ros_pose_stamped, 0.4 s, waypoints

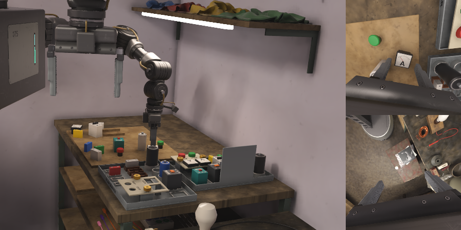R 461 -477 448, 0 0 -100, 97 26 0, 110. L 491 399 73, 0 0 -100, 18 -98 0, 62. Camera 698 -1308 628, -8 97 -25, 99 9 7
right_pose: {position: {x: 0.4606, y: -0.4766, z: 0.4481}, orientation: {x: 0.608, y: 0.794, z: 0.001, w: 0.002}}
right_gripper: {position: 0.1100}
left_pose: {position: {x: 0.4912, y: 0.3986, z: 0.0733}, orientation: {x: 0.996, y: 0.091, z: 0.000, w: 0.002}}
left_gripper: {position: 0.0622}

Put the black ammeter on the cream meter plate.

right_pose: {position: {x: 0.4606, y: -0.4770, z: 0.4479}, orientation: {x: 0.608, y: 0.794, z: 0.001, w: 0.001}}
left_pose: {position: {x: 0.4934, y: 0.3989, z: 0.0494}, orientation: {x: 0.996, y: 0.091, z: 0.000, w: 0.002}}
